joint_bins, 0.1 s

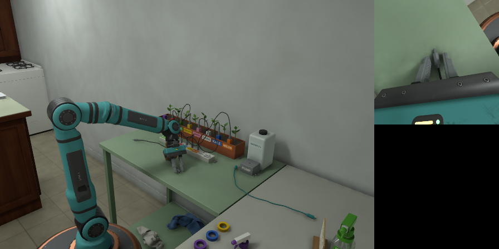R joints 4 -9 124 -31 73 -70, 504 -138 15, -11 -49 -87, -98 21 0, 28. Base. Camera -296 -1232 816, 57 73 -37, 79 -61 1

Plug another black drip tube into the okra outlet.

128 128 128 128 128 128 5 128 128 128
